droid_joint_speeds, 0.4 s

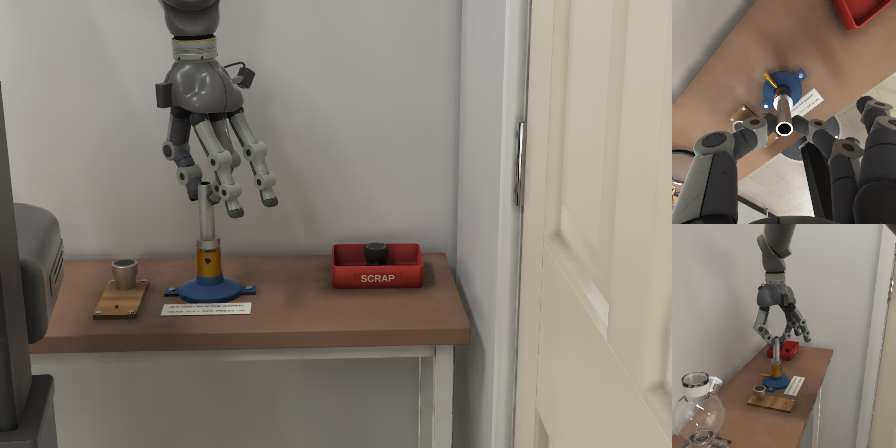R joints -20 46 -66 109 29 69 54, 503 -256 156, -1 -2 -100, -77 -64 2, 14, tips 0 -20 175, 30 96 176, 0 18 177, -30 95 176. Torso joints 747. Camera -972 -257 570, 95 -11 -31, -12 -99 -1

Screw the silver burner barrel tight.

[-0.16, 0.48, -0.46, -0.05, 0.27, 0.58, 1.68, 1.00, 0.000, 0.000, 0.000, 0.000, 0.000, 0.000, 0.000, 0.000, 0.000, 0.000, 0.000, 0.000, -0.003]
